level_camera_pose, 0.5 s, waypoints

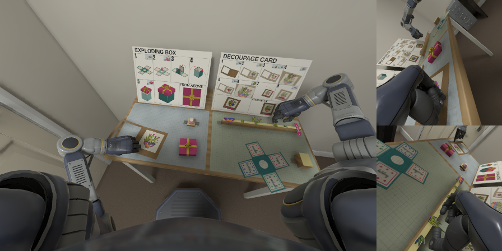R 462 522 370, 0 100 0, -100 0 -9, 16, tips 17 25 106, 17 69 108, 6 43 74, -10 40 66, -22 39 60. L -248 568 237, 24 92 31, -96 27 -3, 0, tips 21 -44 80, 18 -46 124, 6 -44 74, -10 -40 66, -22 -38 60. Base. Head 0 56. Camera 581, 0 83 56, 100 0 0
R616631343500600500400500491016t500500500i500500500m500500500r500500500l500500500 L438642309524592531404527497000t500500500i500500500m500500500r500500500l500500500 B500500500 E500500

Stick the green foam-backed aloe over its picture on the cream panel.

R614636342500600500401500490016t500500501r500500501 Li500499500r500501500
